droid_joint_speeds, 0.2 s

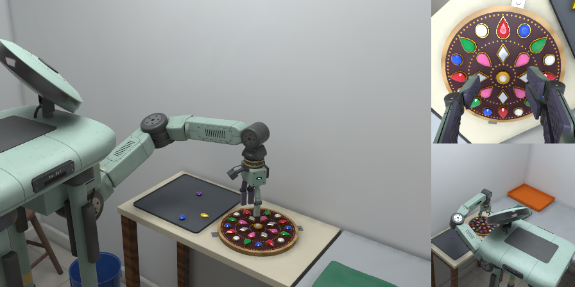R joints 3 110 83 89 70 97 127, 568 -410 106, 0 -1 -100, 66 75 -1, 64. Torso joints 545. Base. Camera -656 -950 913, 80 44 -41, 49 -87 2

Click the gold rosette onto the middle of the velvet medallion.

[-0.19, 0.18, -0.25, 0.30, -0.21, 0.13, -0.21, 0.13, 0.000, 0.000, 0.000, 0.00]
